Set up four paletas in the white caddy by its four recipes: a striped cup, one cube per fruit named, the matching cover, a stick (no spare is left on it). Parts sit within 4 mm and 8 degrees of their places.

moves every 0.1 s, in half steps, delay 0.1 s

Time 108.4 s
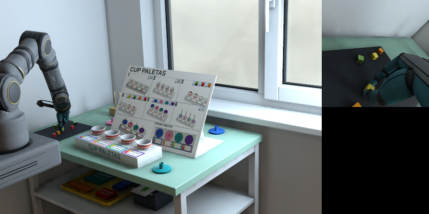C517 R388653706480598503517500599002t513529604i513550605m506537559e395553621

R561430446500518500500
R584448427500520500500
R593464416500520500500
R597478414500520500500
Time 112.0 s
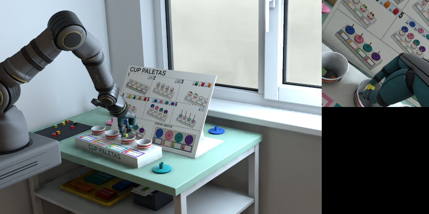C517 R460641643485598514568500574002t513529604i513550605m506537559e434537566

hold
hold
Rt501502500i500499500
Rt500499500i500499500
Ri500501500
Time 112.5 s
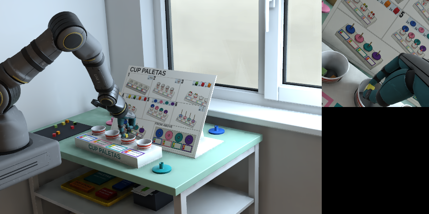C517 R460641643485598514568500574002t513529605i513550606m506537559e434537566

Rt500498500i500502500
Rt500498500i500503500
Rt500497500i500503500
Rm500500502
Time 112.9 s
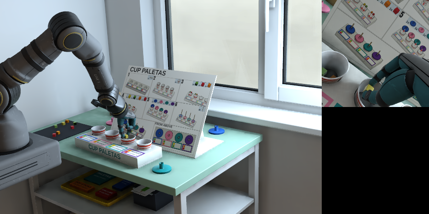C517 R460641643485598514568500574005t513527605i513552606m506537559e434537566

hold
hold
Rm499500502
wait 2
R493472508501494498500t500498500i499502500m500500501
